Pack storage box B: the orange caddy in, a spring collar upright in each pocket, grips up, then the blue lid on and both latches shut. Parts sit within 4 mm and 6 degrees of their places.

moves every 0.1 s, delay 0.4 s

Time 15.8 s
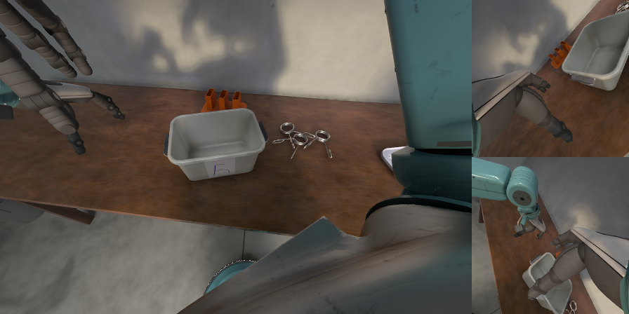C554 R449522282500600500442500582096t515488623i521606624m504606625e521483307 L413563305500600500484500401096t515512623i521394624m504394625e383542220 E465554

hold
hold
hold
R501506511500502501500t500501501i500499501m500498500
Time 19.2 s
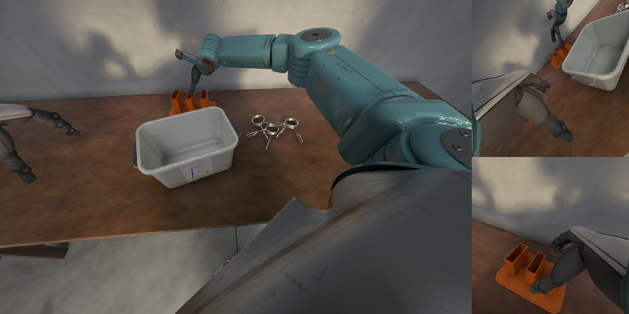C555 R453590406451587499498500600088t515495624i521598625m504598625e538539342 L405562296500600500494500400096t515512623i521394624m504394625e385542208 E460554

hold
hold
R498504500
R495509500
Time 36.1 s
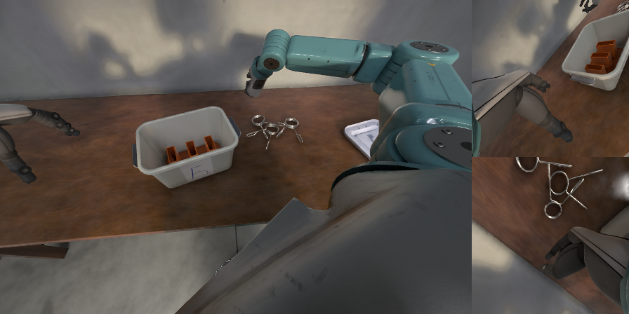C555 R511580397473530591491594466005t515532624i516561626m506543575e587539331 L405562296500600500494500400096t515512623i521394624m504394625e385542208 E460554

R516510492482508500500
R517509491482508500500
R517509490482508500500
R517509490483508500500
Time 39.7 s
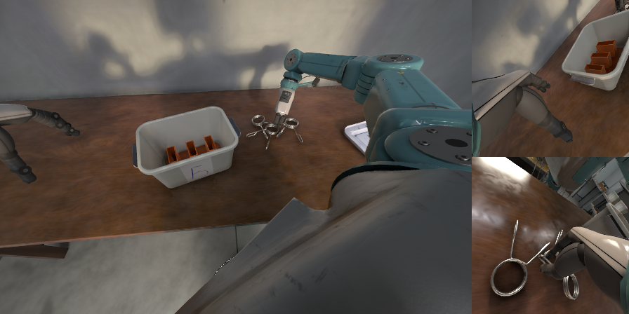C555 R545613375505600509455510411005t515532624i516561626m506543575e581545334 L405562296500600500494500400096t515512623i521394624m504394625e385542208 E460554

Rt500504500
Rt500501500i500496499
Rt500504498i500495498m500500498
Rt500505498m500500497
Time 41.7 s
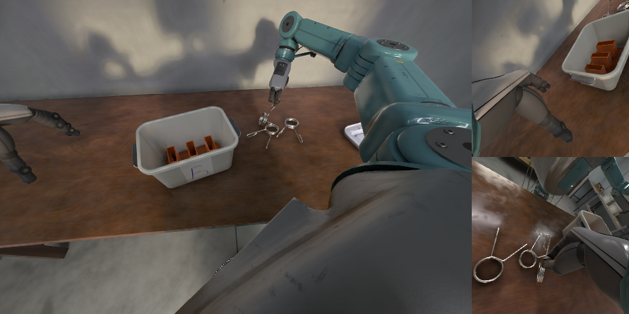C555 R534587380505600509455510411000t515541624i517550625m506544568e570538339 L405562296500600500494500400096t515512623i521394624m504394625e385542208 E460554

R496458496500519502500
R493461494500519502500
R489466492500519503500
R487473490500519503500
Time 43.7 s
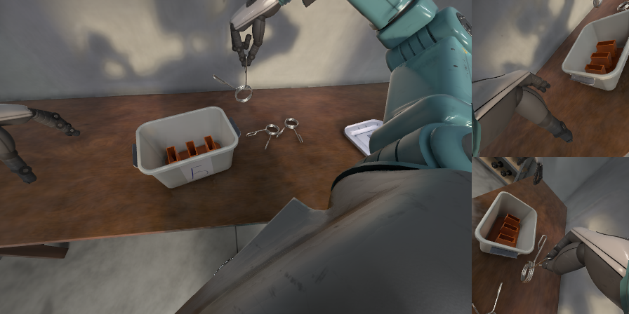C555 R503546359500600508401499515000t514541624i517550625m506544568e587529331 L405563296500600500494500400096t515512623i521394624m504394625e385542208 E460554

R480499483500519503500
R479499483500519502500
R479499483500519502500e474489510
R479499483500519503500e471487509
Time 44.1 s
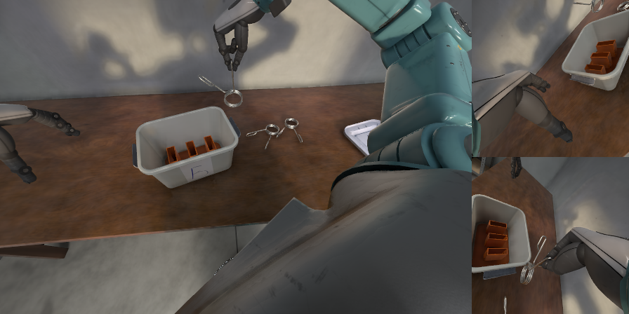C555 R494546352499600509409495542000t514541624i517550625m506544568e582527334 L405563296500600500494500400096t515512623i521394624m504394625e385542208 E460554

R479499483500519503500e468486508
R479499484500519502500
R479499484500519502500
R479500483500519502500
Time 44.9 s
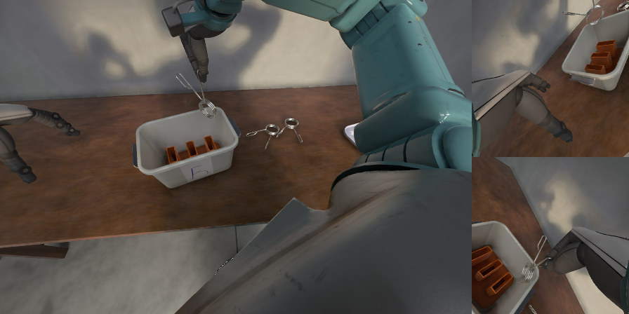C555 R476546338497599510446490583000t514541624i517550625m506544568e555517340 L405563296500600500494500400096t515512623i521394624m504394625e385542208 E460554

R484499487500514502500e472475486
R489500491500510501500e480481488
R493500495500506501500e489488492
R497499498500503501500e495493495
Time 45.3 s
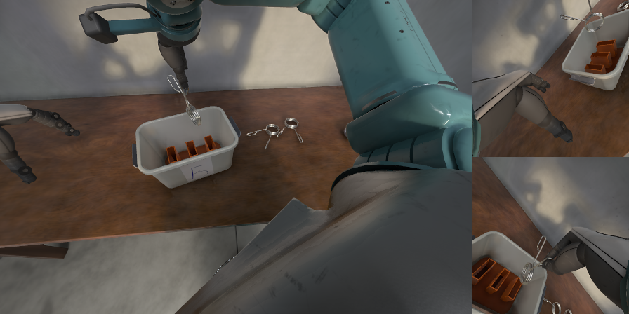C555 R467545331497599512470488595000t514541624i517550625m506544568e539507336 L405562296500600500494500400096t515512623i521394624m504394625e385542208 E460554

hold
R500499500
hold
hold
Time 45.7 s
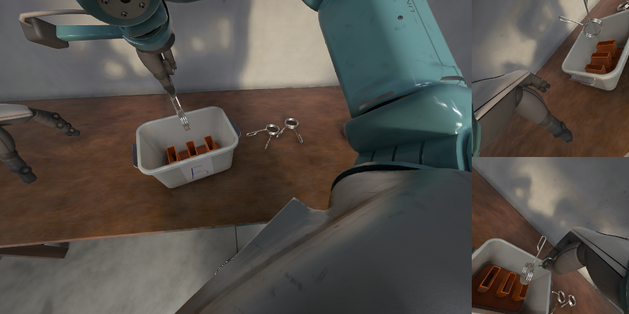C555 R463545327497599512484487598000t514541624i517550625m506544568e533501332 L405563296500600500494500400096t515512623i521394624m504394625e385542208 E460554

hold
R500509500499502501500e500498499
R500520500499503502500e500496498
R500530500499505503500e498495497
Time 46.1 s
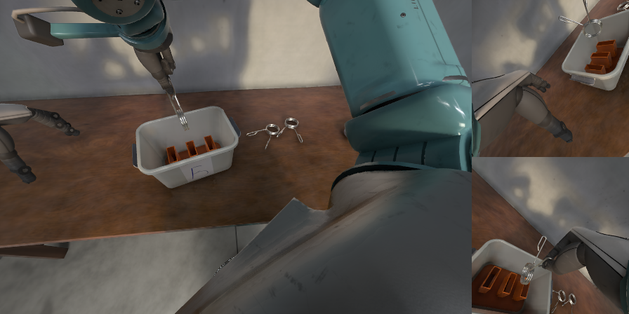C555 R463545327497599512484487598000t514541624i517550625m506544568e533500332 L405562296500600500494500400096t515512623i521394624m504394625e385542208 E460554

R500537501499505503500e494503500
R500538501499504502500e493510504
R501536500
R501530499
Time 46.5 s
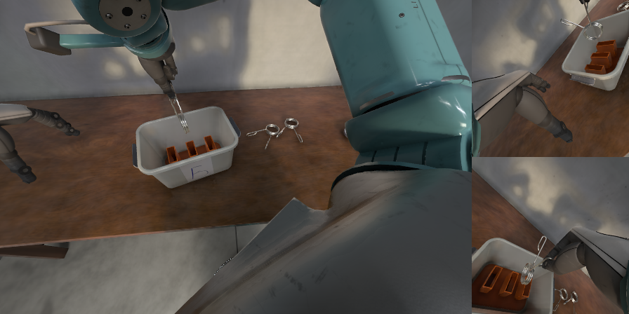C555 R463551327495599511487488598000t514541624i517550625m506544568e532500331 L405562296500600500494500400096t515512623i521394624m504394625e385542208 E460554

R500526499
R500525499
R501525498
R503524494
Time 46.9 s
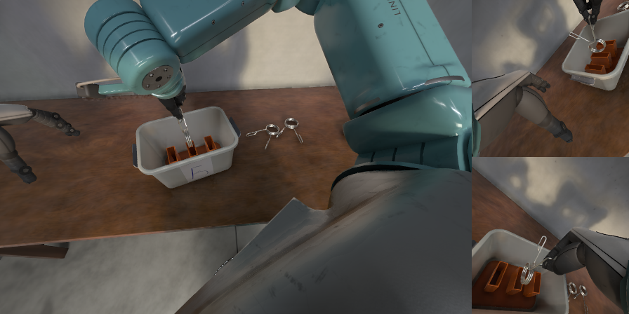C555 R463566327493599510492489599000t514541624i517550625m506544568e529505333 L405563296500600500494500400096t515512623i521394624m504394625e385542208 E460554

R504521489e492507501
R505519488
R504516489
R504515491
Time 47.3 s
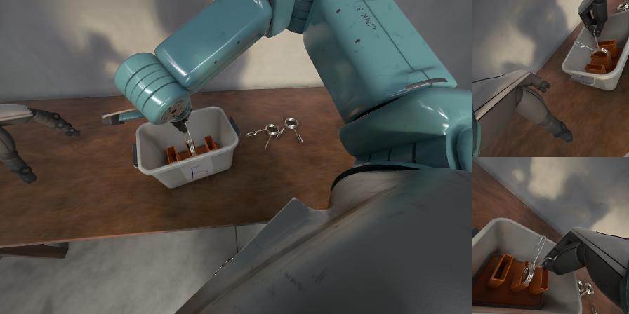C555 R463577327493599510492489599000t514541624i517550625m506544568e526511335 L405563296500600500494500400096t515512623i521394624m504394625e385542208 E460554

R504514492
R502511494
R502507496
R501504498
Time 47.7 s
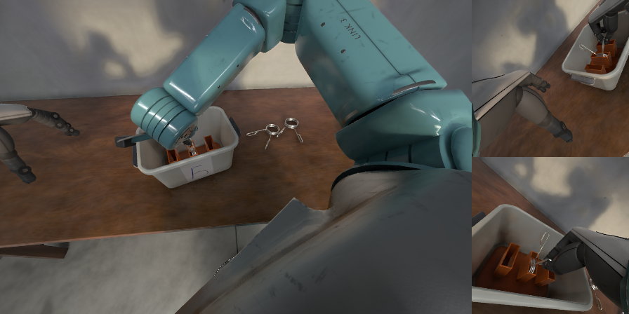C555 R465585322493599511492489599000t514541624i517550625m506544568e522514334 L405562296500600500494500400096t515512623i521394624m504394625e385542208 E460554

R500502499
R500501500
hold
hold
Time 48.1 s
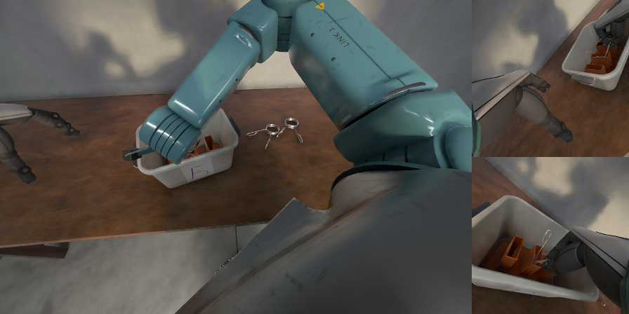C555 R466589320493599511492489599000t514540624i517551626m506544568e521516334 L405562296500600500494500400096t515512623i521394624m504394625e385542208 E460554

R500501500t501502499i500497499
Rt500501500i500501500
Rt500499500
Rt500499500i500502500
Rt501498500i500502500
Rt500497500i499503500
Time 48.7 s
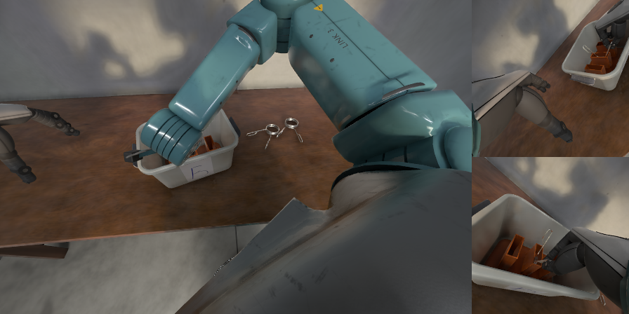C555 R466589320493599511492489599000t513539624i517551625m506544568e521516335 L405562296500600500494500400096t515512623i521394624m504394625e385542208 E460554

Rt501493500i499510500m500500502
Rt501495500i499508500m500500504
Rm500499503
Rm500500502
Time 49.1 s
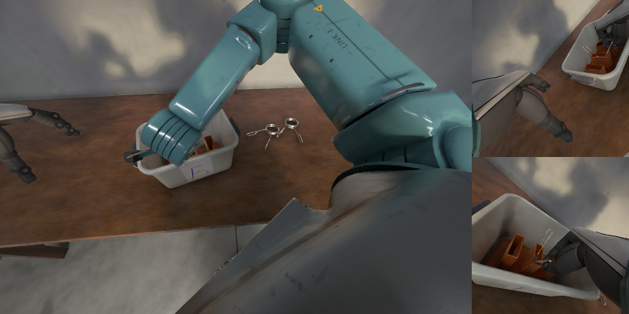C555 R466589320493599510492489599000t514538624i516553625m506544568e521516335 L405562296500600500494500400096t515512623i521394624m504394625e385542208 E460554

Rm500500502
hold
hold
R501493498m500500501
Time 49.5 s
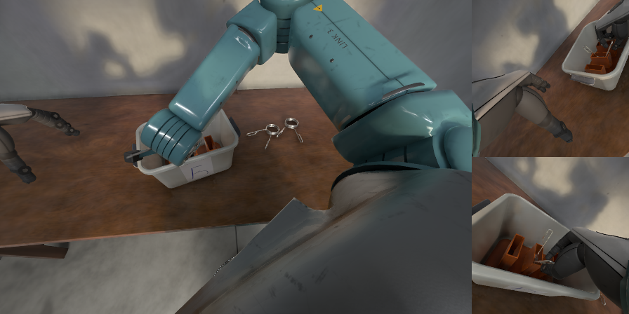C555 R466589320493599510492489599005t514533624i516561625m507543573e521516335 L405562296500600500494500400096t515512623i521394624m504394625e385542208 E460554

R502485496
R503475494e506482497
R503468495500499500500
R504465503500497500500
R506468515499494499500
R510480532499489499500
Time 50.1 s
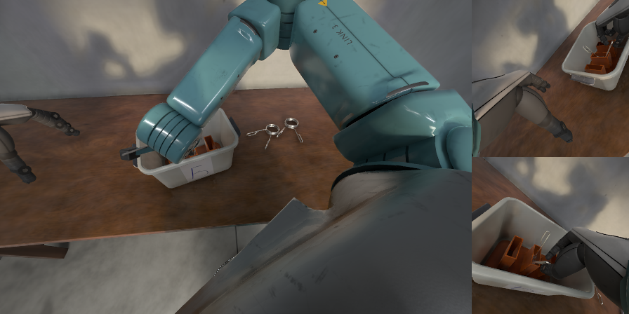C555 R467584318493599510492489599005t515533624i516561625m507543574e522512334 L405562296500600500494500400096t515512623i521394624m504394625e385542208 E460554

R514492545500486499500e560504511
R518499550500484498500
R521500548500483498500
R528500543500482499500
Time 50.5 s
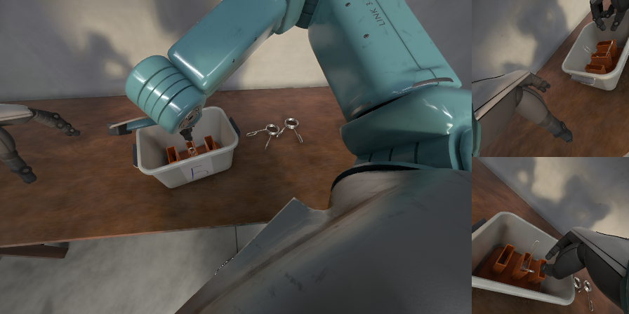C555 R470571324493599509483490598005t515533624i516561625m507543574e535507336 L405563296500600500494500400096t515512623i521394624m504394625e385542208 E460554

R535500536500482499500
R542500527500482498500
R548501518499482498500
R551503511499482498500
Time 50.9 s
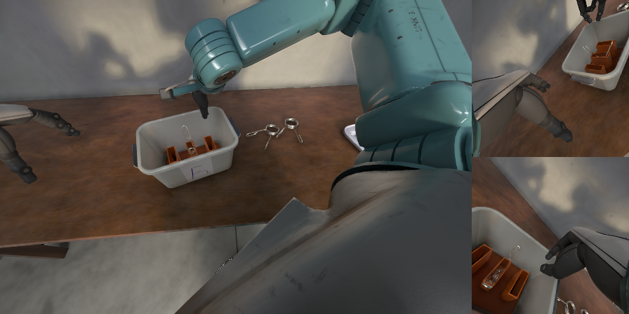C555 R479571344493600507459491591005t515533624i516561625m507543574e562514338 L405563296500600500494500400096t515512623i521394624m504394625e385542208 E460554

R552506506500482498500
R549514502500482498500
R545523499499482498500
R539533496499483498500e528533465
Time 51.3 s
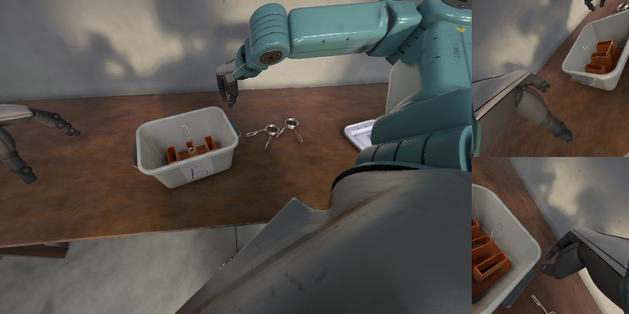C555 R498572353494600504437493577005t515533624i516561625m507543574e590527329 L405563296500600500494500400096t515512623i521394624m504394625e385542208 E460554

R532540494500484498500e521529469
R526544492500485498500e515521474
R523546492500485497500
R518540493500487498500
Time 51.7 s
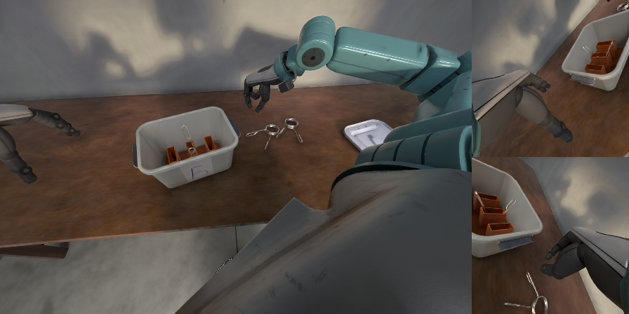C555 R517581353496600502419495559005t515533624i516561625m507543574e607542314 L405563296500600500494500400096t515512623i521394624m504394625e385542208 E460554

R514531494500490499500e505497492
R509520496500494499500
R505511498500497499500
hold
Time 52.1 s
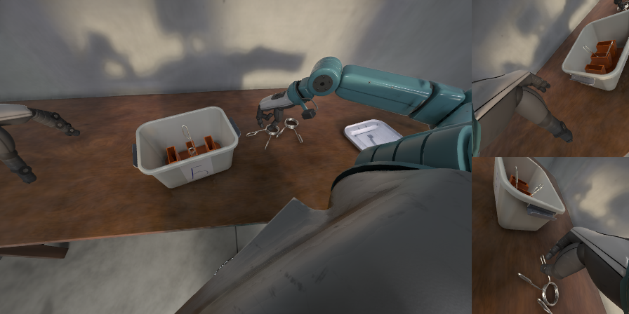C555 R527599350498600501409498540005t515533624i516561625m507543574e612548305 L405562296500600500494500400096t515512623i521394624m504394625e385542208 E460554

R501501500
hold
hold
hold
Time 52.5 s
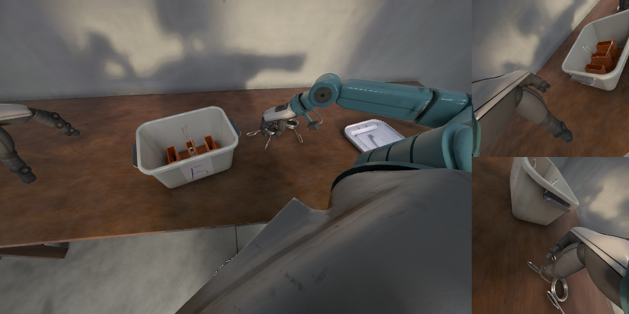C555 R530604349499600501406498535005t515533624i516561625m507543574e613546303 L405562296500600500494500400096t515512623i521394624m504394625e385542208 E460554

R500506500
R500512500500501500500
R499519500500502500500e498492506
R499522500500502500500e496488510
R499521500500502500500e496489510
R499517500500502500500e496492509
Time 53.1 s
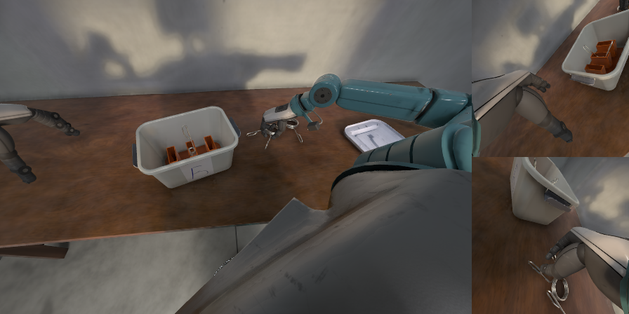C555 R530605349499600501406498535005t515533624i516561625m507543574e613546303 L405562296500600500494500400096t515512623i521394624m504394625e385542208 E460554

R499511500e497495506
R500506500e498498503
Re500499501
hold
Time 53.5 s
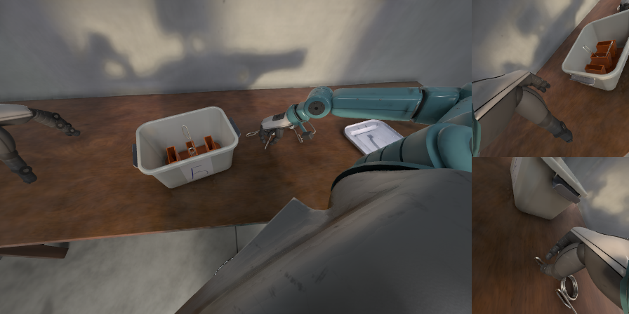C555 R529615349499600501408499538005t515533624i516561625m507543574e611542308 L405563296500600500494500400096t515512623i521394624m504394625e385542208 E460554

hold
hold
Rt500502500i500497500
Rt500505500i500495500
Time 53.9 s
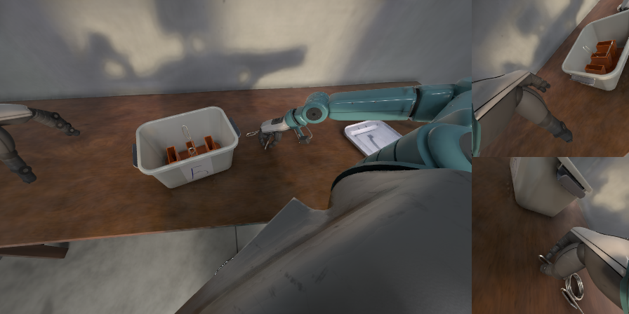C555 R529617349499600501408499539005t515533624i516561625m507543574e610541309 L405562296500600500494500400096t515512623i521394624m504394625e385542208 E460554

hold
Rt501504500i501495500
Rt501504500i501495500
Rt501504500i501495500
Rt500504500i500495499
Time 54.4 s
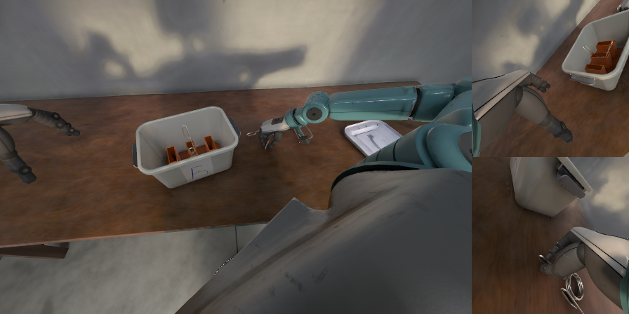C555 R529617349499600501408499539000t515535624i516558626m507543574e611541309 L405562296500600500494500400096t515512623i521394624m504394625e385542208 E460554

Rt500502500i500498500
Rt500503498i501495498m500500499
Rm500500497
Rt500505498i501494498
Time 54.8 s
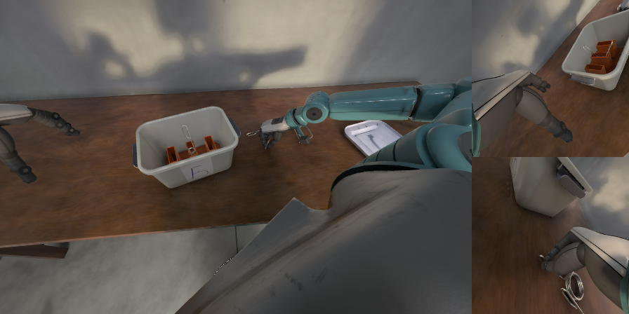C555 R529617349499600501408499539000t515540624i517553626m507543574e611541309 L405562296500600500494500400096t515512623i521394624m504394625e385542208 E460554

R500499500t500505499i500496499m500500497
R501491501m500500497
R501482503
R503472507
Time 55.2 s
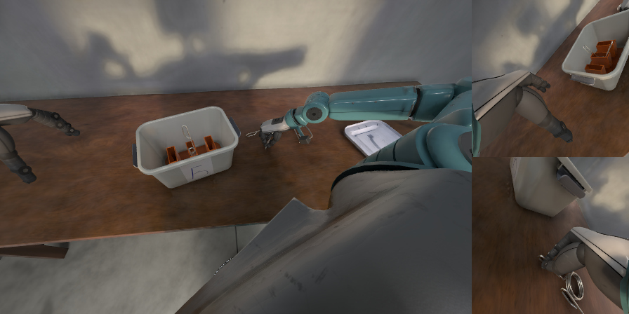C555 R529617349499600501408499539000t515540624i517551625m507543572e611541309 L405562296500600500494500400096t515512623i521394624m504394625e385542208 E460554

R504466510
R506464515
R508465519
R509466521
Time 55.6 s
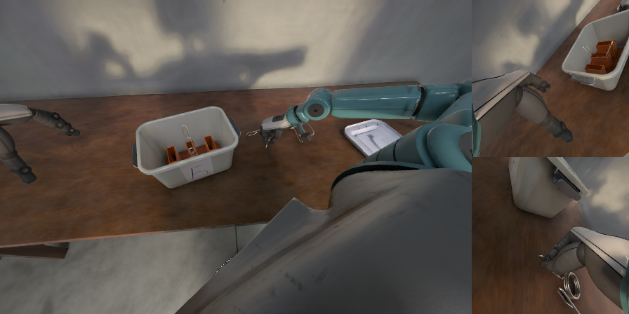C555 R530612350499600501408499539000t515541624i517552626m507543569e612541306 L405562296500600500494500400096t515512623i521394624m504394625e385542208 E460554

R509465521
R508460517500501500500
R505454512e496501504
R503450507500504500500m500500499e496501506
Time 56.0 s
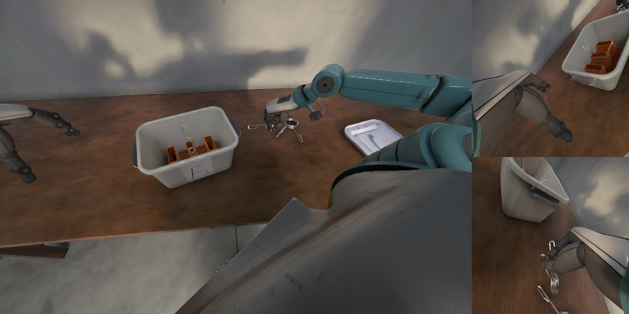C555 R533597357499600501408499539000t515541624i517551626m507543569e612541306 L405562296500600500494500400096t515512623i521394624m504394625e385542208 E460554

R501447504501507500500
R499446501501508501500t501503499
R494448498500509501500
R484453494500511501500
